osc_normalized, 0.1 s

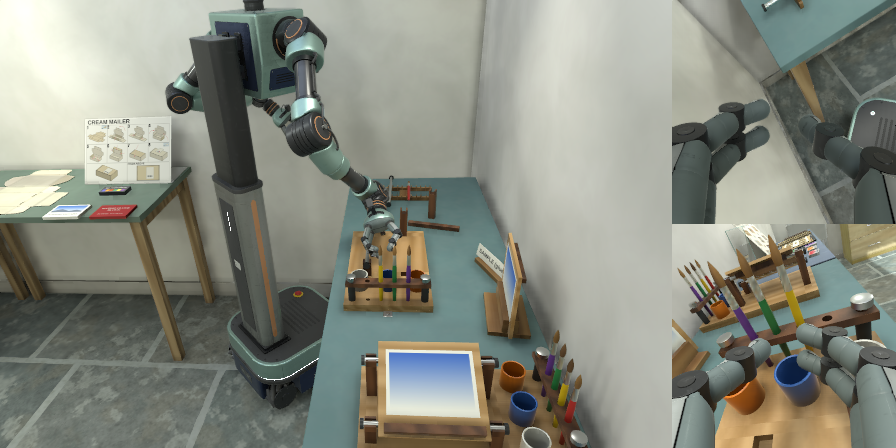R -20 -644 122, -60 -77 -20, -72 63 -30, 19, tips 0 -19 145, 12 18 146, -12 18 147. L 282 153 192, 44 -57 -70, -90 -27 -34, 22, tips 0 20 146, 12 -19 147, -12 -19 146. Base. Camera -733 -1390 767, 53 70 -48, 78 -63 -6

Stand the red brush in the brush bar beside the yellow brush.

[0.110, 0.078, 0.040, -0.063, -0.187, -0.029, 0.70, 0.000, 0.000, 0.000, 0.000, 0.000, 0.000, 0.000, 0.000, 0.000, 0.000, 0.000, 0.000, 0.000, 0.000, 0.000, 0.66, 0.000, 0.000, 0.000, 0.000, 0.000, 0.000, 0.000, 0.000, 0.000, 0.000, 0.000, 0.000]
